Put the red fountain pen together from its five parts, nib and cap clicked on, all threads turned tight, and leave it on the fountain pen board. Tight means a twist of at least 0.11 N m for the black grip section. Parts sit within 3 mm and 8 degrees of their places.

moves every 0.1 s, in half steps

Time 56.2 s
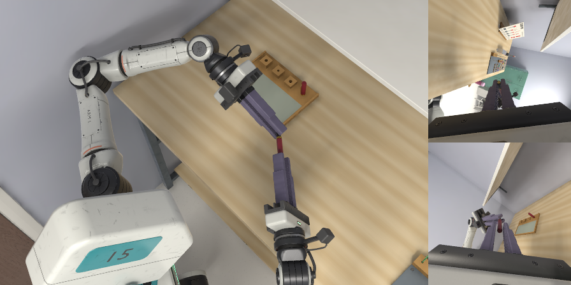C563 R518792388496500600554584503020e516838261 L519794403564535432550413502009e403790446

R500500500503500399500e534452466
R500500500503500399500
R499500498503500399500
R500500500504500396500e530442470
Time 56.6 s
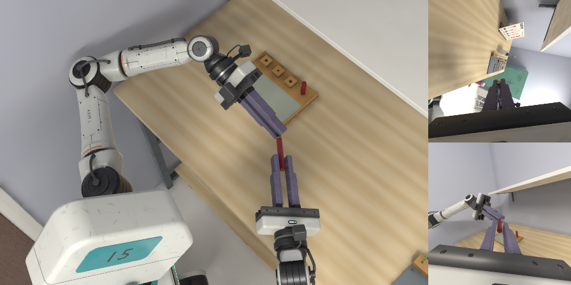C563 R518792388496500600598521504020e523828254 L519794403564535432550413502009e403790446

R500500500504500396500
R500500500503500399500
R500500500503500399500
R500500500503500399500
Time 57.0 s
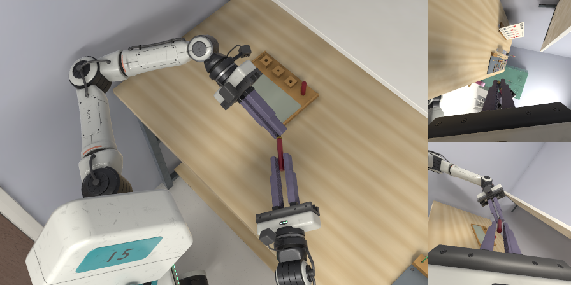C563 R518792388496500600584446503020e528814249 L519794403564535432550413502009e403790446

R500500500503502399500
R500500500503502399500
R500500500502500398500
R500500500502500398500
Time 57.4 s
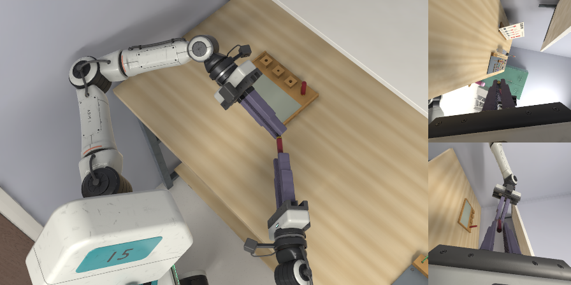C563 R518792388496500600520402501020e531804247 L519793403564535432550413502009e403790446

R500500500503500399500
R500500500503500399500
R502500499503500399500
R500500500503500399500
